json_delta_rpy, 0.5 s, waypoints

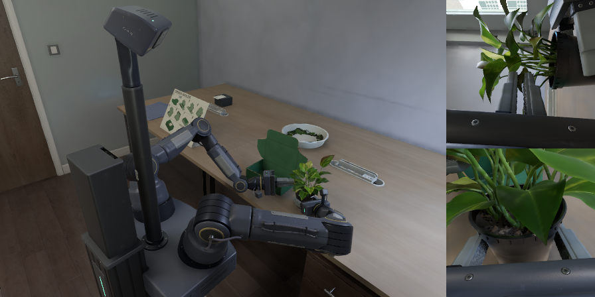R 627 -189 37, 49 84 -24, 86 -50 0, 73. L 591 -138 120, 61 -78 12, 14 -4 -99, 7. Base. Camera -381 -672 848, 63 62 -46, 70 -71 0

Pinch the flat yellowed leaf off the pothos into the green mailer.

{"right": {"position": {"x": 0.5, "y": -5.2, "z": -6.9}, "rotation": {"roll": -0.9, "pitch": 0.5, "yaw": -0.5}, "grip": 0.63}, "left": {"position": {"x": 5.5, "y": 50.8, "z": 4.8}, "rotation": {"roll": 7.6, "pitch": 9.9, "yaw": 4.1}, "grip": 0.07}, "base": {"forward": 0.1, "left": 0.0, "turn_left": 0.0}}
